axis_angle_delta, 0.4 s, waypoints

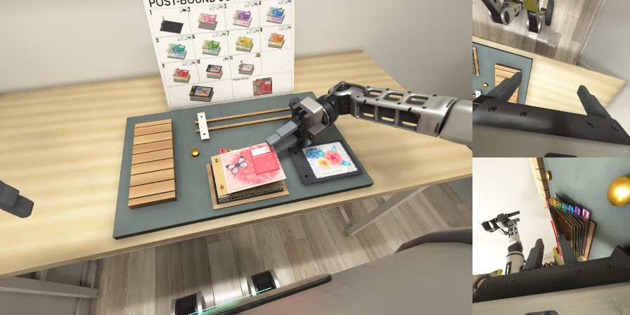R 380 -180 871, -28 93 -22, 0 -23 -97, 31. L 280 270 1000, 0 0 -100, 0 100 0, 110. Base. Head -15 54. Camera 110 -19 1247, 56 -15 -81, -26 -96 0

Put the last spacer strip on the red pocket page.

right position: 3.5 -0.5 1.2; rotation: -0.98 -0.14 -0.16 19.1; gripper: 2.7
base: 0.0 0.0 0.0
head: 0.1 0.0
